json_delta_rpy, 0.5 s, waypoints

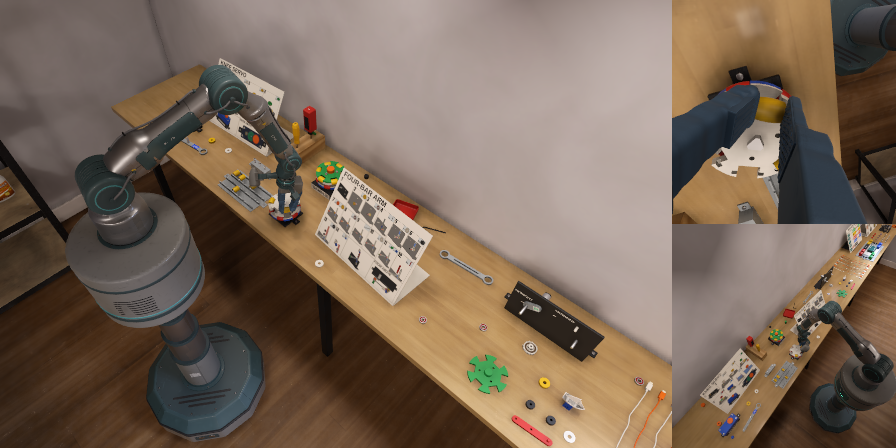R 261 -461 918, -2 17 -99, -10 98 17, 23. Base. Camera -943 -486 2235, 64 -9 -77, -16 -99 -1

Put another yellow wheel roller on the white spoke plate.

{"arm": {"position": {"x": 0.0, "y": 0.0, "z": -16.0}, "grip": 0.01}, "base": {"forward": -0.2, "left": -0.6, "turn_left": 0.0}}
